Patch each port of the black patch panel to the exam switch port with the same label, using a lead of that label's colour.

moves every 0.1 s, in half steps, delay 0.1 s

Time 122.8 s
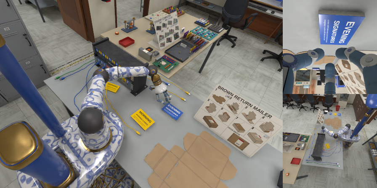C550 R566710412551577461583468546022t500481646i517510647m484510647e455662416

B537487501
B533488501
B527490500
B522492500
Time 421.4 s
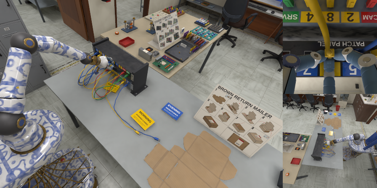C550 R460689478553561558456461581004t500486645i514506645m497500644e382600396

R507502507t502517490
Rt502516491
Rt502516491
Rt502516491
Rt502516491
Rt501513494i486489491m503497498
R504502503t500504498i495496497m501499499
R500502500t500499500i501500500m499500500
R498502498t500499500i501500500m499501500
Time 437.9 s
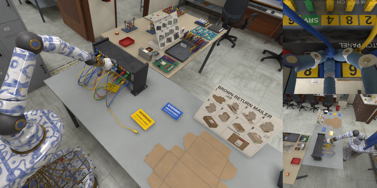C550 R467689470551566555459462583005t500487644i513507645m497501645e392596391

R496502497t500499500i501500500m499501500
R495502495t500498500i501500500m498501500
R491500489i501500500
R486500484
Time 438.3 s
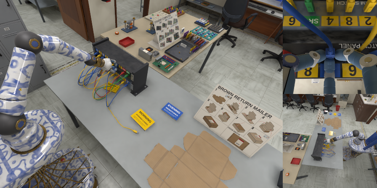C550 R467689470551566555459462583009t500485645i514509645m494503646e391595391

R484500484i501500499m500500499
R486502488
R491502493i500499500
R496500497t500501500i499499500
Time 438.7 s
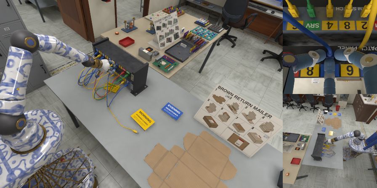C550 R463690467551566555459462583011t500484645i515509645m494503645e388594390

Rt500502500i498499501
Ri498499500
hold
Rt500498502i500500501m500501502
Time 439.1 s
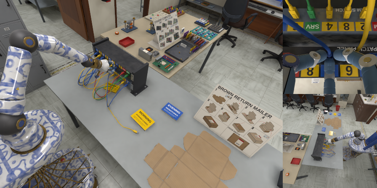C550 R463690466551566555459462583008t500485645i513507645m493503645e388593390

Rt500501502i498499502m501500502
Ri498499501m502500501
Rt500504500i496498500m499501500
Rt500505500i495497500
Rt500505500m498501500
Rt500499500i498499500
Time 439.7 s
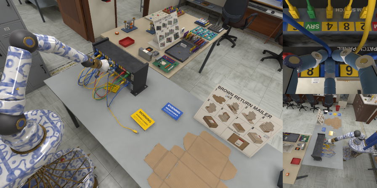C550 R463690466551566555459462583005t500488647i510506647m493504646e388593390

Rt500505497i493496495m507496496
R502500502
R503500505t500508497i493496496m508495496
R507500507t500507498m507496497
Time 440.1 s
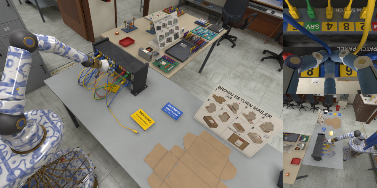C550 R463690466551566555459463583002t500488646i509505646m494503645e388593390

R511502512
R512502518t500506497
R513502522
R515504522
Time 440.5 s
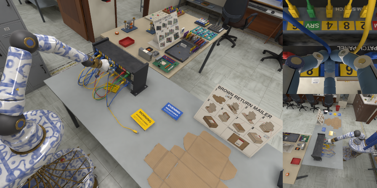C550 R463689467551566555459463583001t500489647i510504646m496502645e389594390

hold
hold
R507506511t500505498i494498498m504499498
R501504506t500502499i498499499m501500499
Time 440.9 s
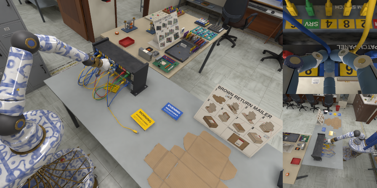C550 R464689468551567555459463583002t500488647i510503646m496501645e389594390

R491502495t500499500i501500500m499500500
R480498481i502501500m499501500
R468488469500502500500t500498500i503501500m498501500
R463474463500508500500t500497500i503502500m496503500
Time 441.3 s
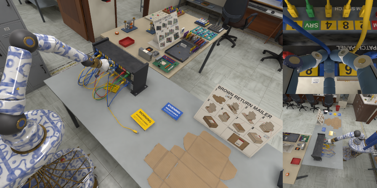C550 R462689466551566555459463583003t500487647i510503646m495502645e387593390

R460464456498514502500t500493500i506505500m490506501
R460456450498520502500t500495500m490506502
R476460442498524502500m492505502
R495470433498528502500i502502501m496503501
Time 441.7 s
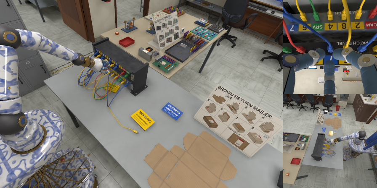C550 R454682457555567550467463587016t500481647i515507646m488506646e373586384

R525486419497530504500
R549498408497532504500
R564508400497534504500
R569516396498534502500
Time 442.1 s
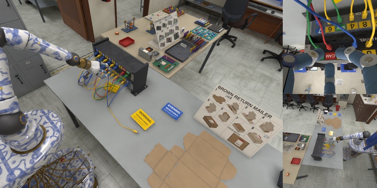C550 R458678439563569536487463592022t500481647i517509647m484509647e367583380

R569526396498534502500
R566538402497534504500
R563550406497536504500
R563560408497536504500
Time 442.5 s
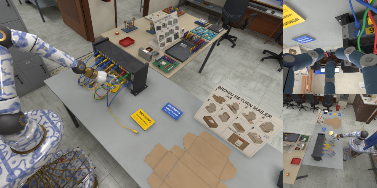C550 R473683417568571519511464593022t500481647i517509647m484509647e373585383

R561564409499534504500
R561562409499532504500
R561556409499532504500
R561550409501532504500
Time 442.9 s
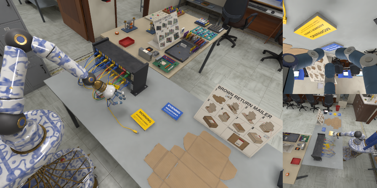C550 R486697396569573501535466587022t500481647i517509647m484509647e386594391

R564546404501532504500
R566542402499534504500
R558544413499532504500
R548548430501528504500
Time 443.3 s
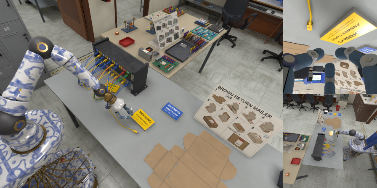C550 R500708375565575484557467575022t500481647i517509647m484509647e403602392

R533550454502524502500
R518550474502520502500
R505540491500512502500
R500524498500506500500
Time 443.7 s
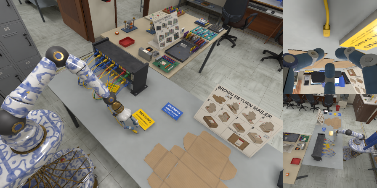C550 R508719364559576473571468563022t500481647i517509647m484509647e415613393

R500510500
hold
hold
hold
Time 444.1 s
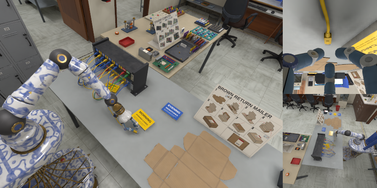C550 R508722363558576472572468561022t500481647i517509647m484509647e416616394

R503506496
R507516493500502500500
R511526491
R511530491
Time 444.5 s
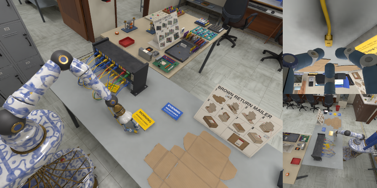C550 R509725362558576471573468560022t500481647i517509647m484509647e417618394

R507528493
R502524498
R500518502
R500512500
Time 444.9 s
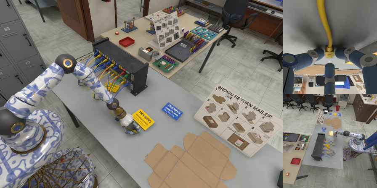C550 R510730361558576471573468560021t500482646i517509647m484509647e420623394

hold
Rt500501501i498498500m503499500
Rt500503501i496497500m505498500
hold
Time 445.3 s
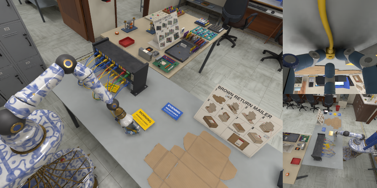C550 R510731361558576471573468560017t500485645i515509646m485509647e420624394

Rt500497501i501499500m505497500
Rm505497500
Rm505497500
Rm505497500
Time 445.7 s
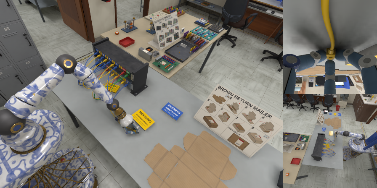C550 R510731361558576471573468560012t500486645i514510646m490506647e420624394

Rm505497499
Rt500501500i496496498m505497497
Rt500507497i488492493m512493491
Rt500513494i481488488m519489486
Rt500514493i480487487m518489486
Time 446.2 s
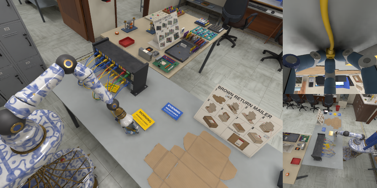C550 R510731361558576471573468560007t500486645i512508646m495503645e420624394

R500502500i482488488m517490488
R500494500
R500482500
R500470500t500511494i486489491m513492490
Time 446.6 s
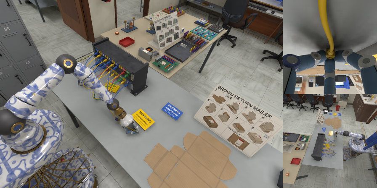C550 R510730361558576471573468560005t500487645i511508645m496502645e420623394

R498464500t500509495i489490493m510494493
R500462500
R500468500
R500482500i489490493
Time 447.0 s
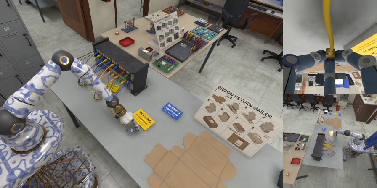C550 R510723361558576471573468561006t500486645i512508645m495502645e419617393

R500494500
hold
hold
R490490499500502500500
R474482500500504500500
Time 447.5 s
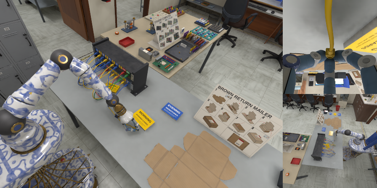C550 R510721361558576471573468560006t500486645i512508645m495502645e418616392

R447478503500508500500
R423476503500512500500t500510495i490489493m509495494
R398482506500514502500t500511494i489489492m510494493
R382492506500518502500t500513493i487487491m512493491
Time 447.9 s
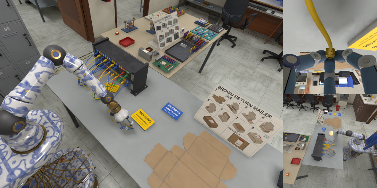C550 R500717362556576468576467556006t500486645i512508645m495502645e408611395

R374498505500518500500t500515492i485486489m514492490
R374500507498518500500i484486489m515491489
R378498509498516502500
R378494518500512502500
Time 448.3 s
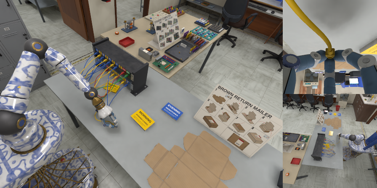C550 R473715363552577462582467547005t500486645i512507645m496502645e385610401

R383488530500502502500
R389482545498494502500
R391476558498486500500e360494460
R396472564500482500500e366494447
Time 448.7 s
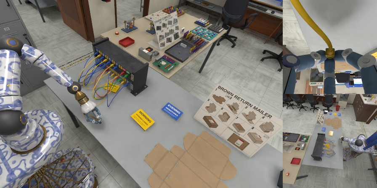C550 R448713369551577461583468545005t500486645i512507645m496502645e358608399

R398470569500480502500
R402470569498478502500t501516491i485485489m514492490
R417466571498472500500
R443462573498466500500
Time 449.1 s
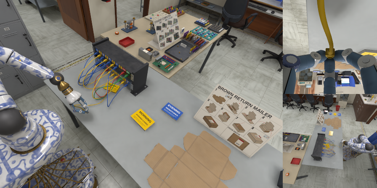C550 R426706384556577469575468557005t500486645i512507645m496502645e331606385

R483458576498456500500
R524454578498450498500
R550452580499446496500
R562452579499442496500
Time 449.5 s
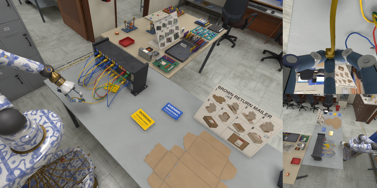C550 R422697400564576487554468578005t500487645i512507645m496502645e326600376

R570456580499442494500t501516491i484484488m513492491
R573462583499444494500
R576466589499442494500
R578468590501442496500
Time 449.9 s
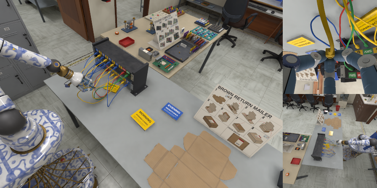C550 R436688419566574513516469594005t500487645i512507645m496502645e341590378

R580470590503442496500
R577472587503446494500
R571482583503454494500t501516490m512492491
R567496574503462496500
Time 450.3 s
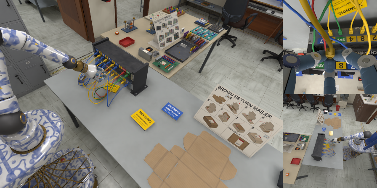C550 R452682439557572539476470592005t500486645i512507645m496502645e368582379

R562516565502476498500
R551530554502488500500t501515492m511492492
R539534542
R532528533
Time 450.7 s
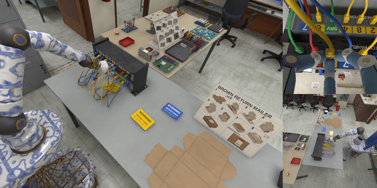C550 R465685454550571549458470586005t500487644i512507645m496502645e390585381

R521518521t501516491
R511508512t501514492i487486490m507495495
R505502505t501513494i489487492m505496497
Rt501512493i490487492m504497497
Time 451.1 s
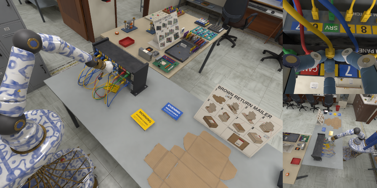C550 R470689459550571550458469585005t500486644i512507645m496502645e395590385

Rt501512493
Rt501513493
R500500500502500500500
R503500505504500503500
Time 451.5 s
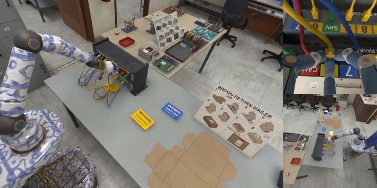C550 R470689459550571550458469585006t500486644i513507645m496502645e396590385

R509500509506500503500
R514500514508500503500
R514500516508500503500t501512494i489487492m503496498
R514500514
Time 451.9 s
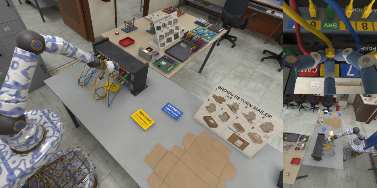C550 R472689462548570553459465584006t500486644i513507645m496502645e399591385

R511500512
R509500509t501513493i488486491m504497497
R509502511t501515492i485486489m506496496
Rt501516491i484485488m508494495
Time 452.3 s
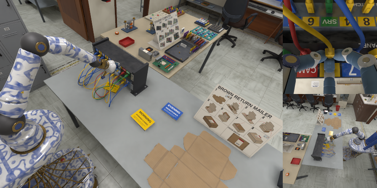C550 R474689464548569554459463584006t500486645i513507645m496501645e402593385

Rt501517490i482484486m508494494
Rt501516491i482484487
Rt501516491m507495495
Rt501516491i483485487
Rt501516491
R505504507t501516491i482484487
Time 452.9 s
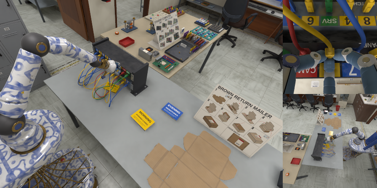C550 R474689464548569554459463583005t500486644i513506645m497501645e402593385

Rt501516491
R505502509t501516491i483485487m506495496
R505500507t502516491
R505498507t502516491i482484487m506496496
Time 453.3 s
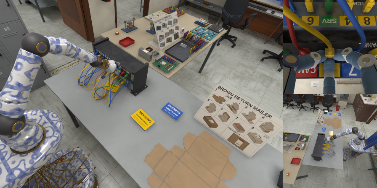C550 R474689464548569554459463583005t500486644i513506645m497500645e402593385

R507500505t502516491
R507502505t502516491
Rt502516491i483485487m505496496
R505502507t502516491
Rt502516491
Rt502516491i482484487
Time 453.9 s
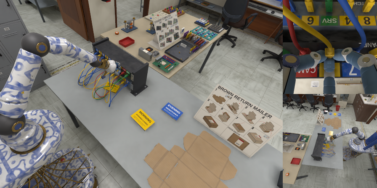C550 R474689464548569554459463583005t500486644i513506645m497500645e402593385

Rt502516491
Rt502516491m505496497
Rt501513494i486489491m503497498
R502502502t500504498i495496497m501499499
R500502500t500499500i501500500m499500500
R498502498t500499500i501500500m499501500
R497502495t500498500i502500500m498501500
R489502490
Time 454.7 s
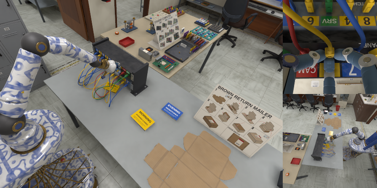C550 R474689464548569554459463583008t500484645i514507646m496501645e402592385

R484500484
R484500482
R486502486m501500499
Ri499500499
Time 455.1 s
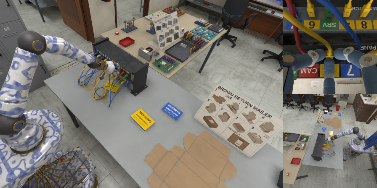C550 R471689461548569554459463583011t500483645i515507646m494502645e399591384

Rt500501500i499500500
Rt500503500i499500500
hold
Rt500499502i500501501m498502501
